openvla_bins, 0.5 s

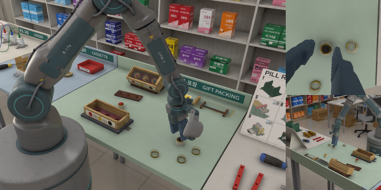R 164 168 1024, 20 82 54, 53 37 -76, 42. Base. Camera 1574, 2 -85 -52

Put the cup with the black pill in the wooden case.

131 129 128 122 110 164 120 128 128 128
